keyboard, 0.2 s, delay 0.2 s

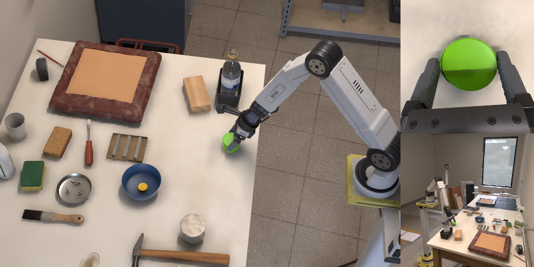R 143 1591 1177, -43 90 -1, 14 8 99, 63. Camera 1626, 2 80 60, 100 -2 0

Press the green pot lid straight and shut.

> f3 s1 k1 x7
